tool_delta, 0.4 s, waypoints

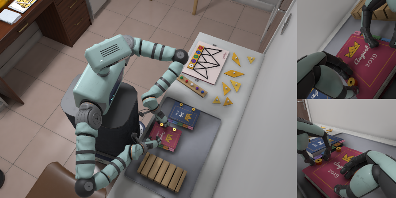R 6 1390 541, 8 71 70, 99 -1 -11, 22, tips 13 22 104, 20 57 105, 5 57 106. L 53 1390 625, -1 100 -1, -82 0 57, 23, tips 13 -21 104, 20 -57 105, 6 -57 105. Base. Camera 1438, -1 87 50, 100 2 0

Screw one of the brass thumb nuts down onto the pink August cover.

R497500503501500501502t500500500i500500500m499504502 L500500502500499480501t500500500i500500500m500500500 B500500500
